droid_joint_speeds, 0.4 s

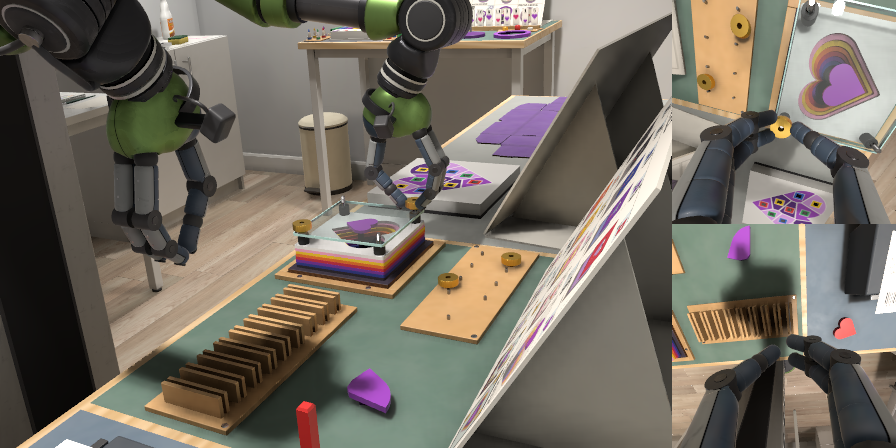R joints 5 -9 106 40 -98 91, 406 -176 172, 0 0 -100, -1 -100 0, 7, tips 0 -13 145, 12 11 146, -12 11 146. L joints 2 6 75 3 -114 5, 451 227 81, 13 1 -99, -98 -12 -13, 14, tips 0 15 144, 12 -16 146, -12 -17 146. Torso joints 827. Base. Camera 850 -637 414, -48 80 -36, 87 49 -8

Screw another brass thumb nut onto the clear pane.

[0.00, 0.00, 0.00, 0.00, 0.00, 0.00, 0.95, 0.000, 0.000, 0.000, 0.000, 0.000, 0.000, 0.000, 0.000, 0.000, -0.27, 0.01, -0.04, -1.12, 0.35, -1.93, 1.00, 0.000, 0.000, 0.000, 0.000, 0.000, 0.000, 0.000, 0.000, 0.000, 0.000, 0.000, 0.000, 0.000]
